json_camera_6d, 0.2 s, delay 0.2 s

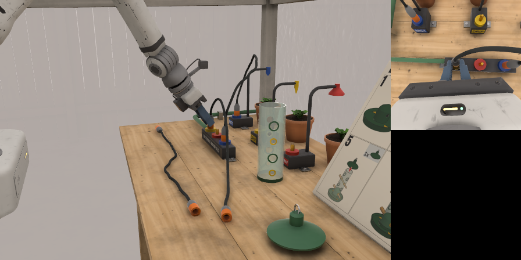R 37 -27 1106, 56 71 42, 36 25 -90, 17. Camera 344, -2 -96 -28
{"arm": {"position": [0.037, -0.027, 1.106], "rotation": [0.742, -0.660, 0.118, 0.362, 0.246, -0.899], "gripper": 0.017}}

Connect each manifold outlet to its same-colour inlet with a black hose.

{"arm": {"position": [0.038, -0.028, 1.106], "rotation": [0.742, -0.660, 0.118, 0.362, 0.246, -0.899], "gripper": 0.040}}
